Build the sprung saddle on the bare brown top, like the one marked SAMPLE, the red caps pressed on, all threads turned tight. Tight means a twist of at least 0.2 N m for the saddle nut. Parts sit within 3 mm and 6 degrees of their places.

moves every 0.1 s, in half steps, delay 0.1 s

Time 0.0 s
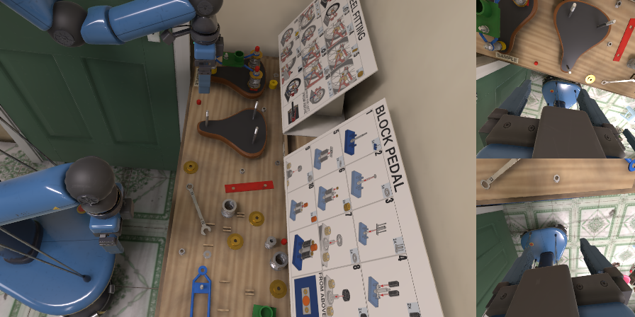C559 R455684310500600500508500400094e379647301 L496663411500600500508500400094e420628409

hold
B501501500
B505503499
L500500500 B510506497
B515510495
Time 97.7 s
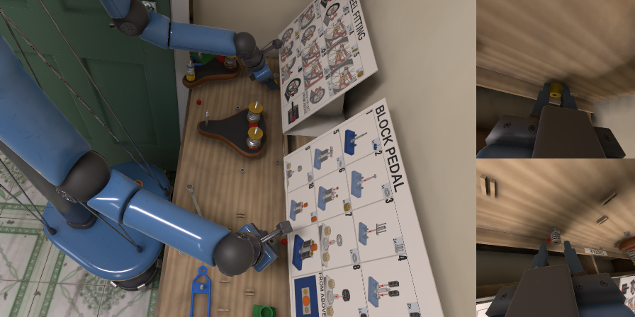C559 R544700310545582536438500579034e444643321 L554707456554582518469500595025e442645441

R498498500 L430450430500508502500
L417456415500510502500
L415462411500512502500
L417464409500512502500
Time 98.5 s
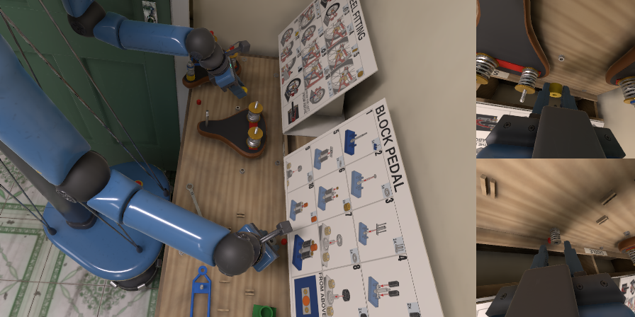C559 R544700310545582536438500579034e444643321 L521688421555582511482498598025e413647444

L430470424
L444476438498504500500
L458482451
L475490471
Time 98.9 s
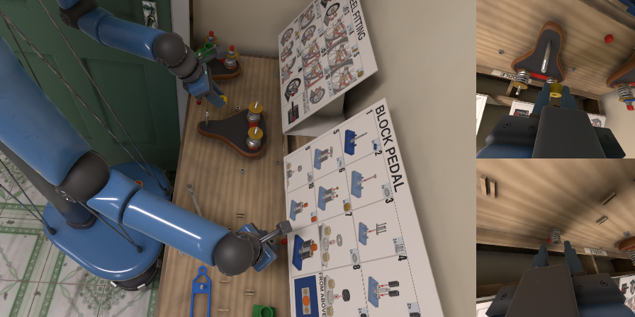C559 R543700310545582536438500579034e444643321 L507682406557582509485499599025e411647448

L490496486
L496498496
hold
hold
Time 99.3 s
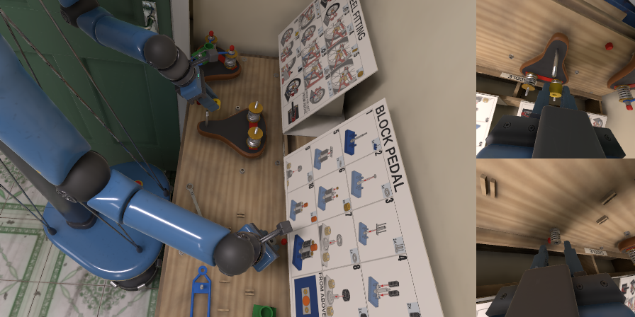C559 R544700310545582536438500579034e444643321 L504681403556582509485500599025e411647449

hold
R508526508 L482500491
R516548513 L463502481500500498500
R516548513 L471504485
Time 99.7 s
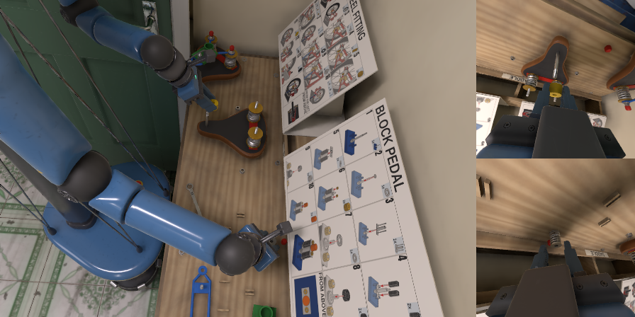C559 R545705312545582536438500578034e446642321 L501681401557582509485500599025e410646451

R512534510498500500481 L488506494
R506518506 L496508498
L500510500
L500510500
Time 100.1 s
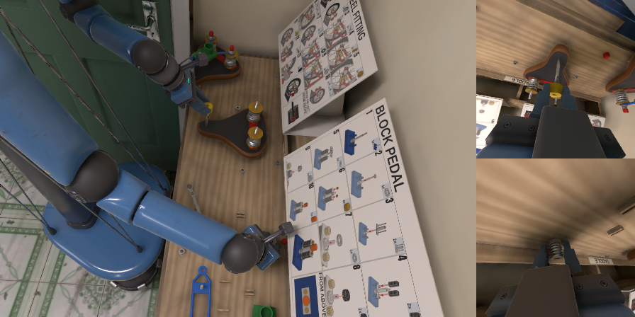C559 R547710313545582535438500578023e449641320 L499683400557582509485500599025e410646451

L500510500
hold
hold
hold
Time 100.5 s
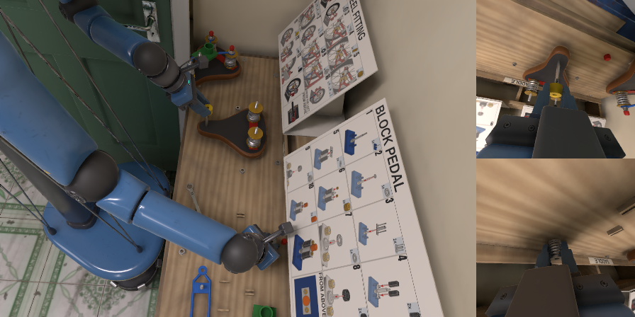C559 R547710313545582535438500578023e449641320 L499684400557582508485500599025e409646451

L498524500
L498548500
L500558500
L500560500
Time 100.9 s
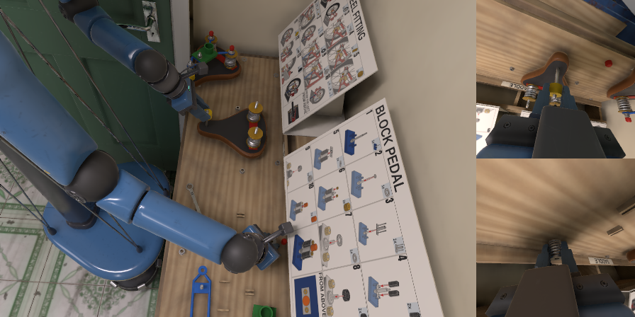C559 R547710313545582535438500578023e449641320 L499693400557582509485500599025e409646452

L500552500
L498540500
L498520500
L500506500
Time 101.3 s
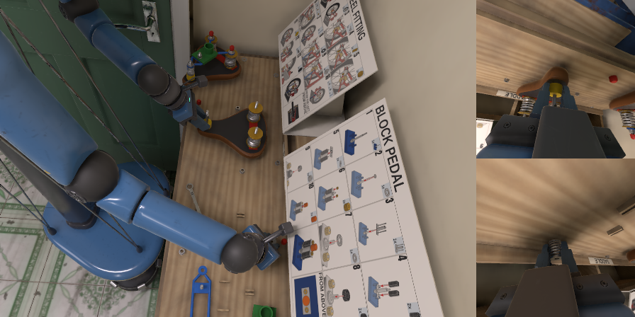C559 R547710313545582535438500578023e449641320 L499702400557582509485500599025e409646452

hold
hold
L500500502500500500510
hold
hold
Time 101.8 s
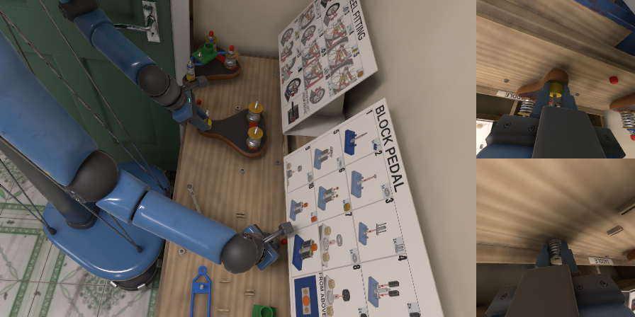C559 R547710313545582535438500578023e449641320 L499702401557582508485500599025e409646452

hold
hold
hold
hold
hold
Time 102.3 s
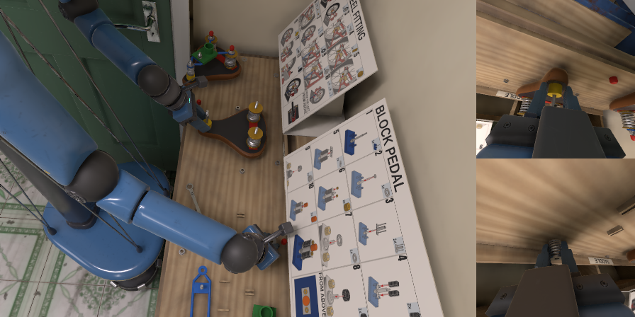C559 R547710313545582535438500578023e449641320 L499702401557582508485500599035e409646452

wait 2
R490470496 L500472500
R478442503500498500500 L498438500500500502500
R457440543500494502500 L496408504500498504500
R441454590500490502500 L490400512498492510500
